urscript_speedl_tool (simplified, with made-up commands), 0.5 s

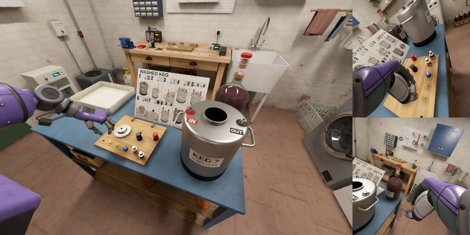R 405 130 138, -25 93 27, 21 -21 95, 20, tips 15 29 125, 24 64 125, 6 64 125, -10 40 66. L -326 412 351, 0 100 0, -94 0 -33, 21, tips 15 -28 124, 24 -64 125, 7 -65 125, -10 -40 66. Base. Head 18 43. Camera 522, 0 68 74, 100 0 0

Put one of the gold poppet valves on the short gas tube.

right: speedl(in_tool([0.000, 0.000, 0.000, 0.00, 0.00, 0.00]), a=5)
right: rq_move(202)
right: set_thumb([0.000, 0.000, 0.000])
right: set_index([0.000, 0.000, 0.000])
right: set_middle([0.000, 0.000, 0.000])
right: set_ring([0.000, 0.000, 0.000])
left: speedl(in_tool([-0.003, 0.010, 0.087, 0.00, 0.00, 0.00]), a=5)
left: rq_move(199)
left: set_thumb([0.000, 0.000, 0.000])
left: set_index([0.000, 0.000, 0.000])
left: set_middle([0.000, 0.000, 0.000])
left: set_ring([0.000, 0.000, 0.000])
set_base([0.000, 0.000, 0.000])
set_head([0.00, 0.00])
